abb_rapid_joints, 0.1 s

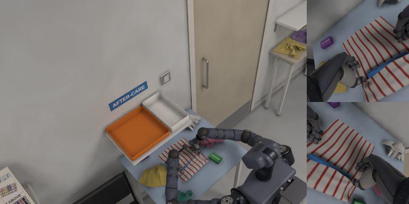R joints 60 15 -56 87 47 -98 57, 559 -23 45, -35 10 -93, 94 0 -35, 30, tips 15 25 124, 21 69 125, 4 69 125, -13 70 121, -27 72 109. L joints 62 36 -57 93 59 -90 47, 564 159 45, -36 -9 -93, -93 3 35, 29, tips 15 -25 125, 21 -69 125, 4 -69 125, -12 -69 122, -28 -72 110. Torso joints 590. Base. Camera -274 777 1763, 60 -37 -71, -63 -77 -13
T_ROB_R: MoveAbsJ [60.4,15.1,-55.9,87.3,46.8,-97.9,57.5], vmax, fine, tool0;
T_ROB_R: g_MoveTo 29.5;
T_ROB_R: Set_thumb [14.9,24.8,124.4];
T_ROB_R: Set_index [20.8,69.3,125.1];
T_ROB_R: Set_middle [3.6,69.3,125.3];
T_ROB_R: Set_ring [-12.6,69.5,121.5];
T_ROB_R: Set_little [-27.0,71.7,109.4];
T_ROB_L: MoveAbsJ [61.5,35.9,-57.0,93.1,59.1,-90.4,47.1], vmax, fine, tool0;
T_ROB_L: g_MoveTo 29.4;
T_ROB_L: Set_thumb [15.1,-24.6,124.7];
T_ROB_L: Set_index [20.9,-68.8,125.3];
T_ROB_L: Set_middle [4.0,-69.2,125.2];
T_ROB_L: Set_ring [-12.3,-69.4,121.6];
T_ROB_L: Set_little [-27.6,-71.8,109.7];
Set_torso [590.1];
Set_base [0.0,0.0,0.0];

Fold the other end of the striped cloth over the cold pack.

T_ROB_R: MoveAbsJ [60.7,15.6,-56.4,87.8,43.9,-95.3,57.3], vmax, fine, tool0;
T_ROB_R: g_MoveTo 34.4;
T_ROB_R: Set_thumb [14.9,22.8,124.4];
T_ROB_R: Set_index [20.8,70.3,125.1];
T_ROB_R: Set_middle [3.6,70.3,125.3];
T_ROB_R: Set_ring [-12.6,70.5,121.5];
T_ROB_R: Set_little [-27.0,72.7,109.4];
T_ROB_L: MoveAbsJ [61.4,36.0,-56.8,93.4,56.5,-87.5,46.9], vmax, fine, tool0;
T_ROB_L: g_MoveTo 33.6;
T_ROB_L: Set_thumb [15.1,-23.6,124.7];
T_ROB_L: Set_index [20.9,-69.8,125.3];
T_ROB_L: Set_middle [4.0,-70.2,125.2];
T_ROB_L: Set_ring [-12.3,-70.4,121.6];
T_ROB_L: Set_little [-27.6,-71.8,108.7];
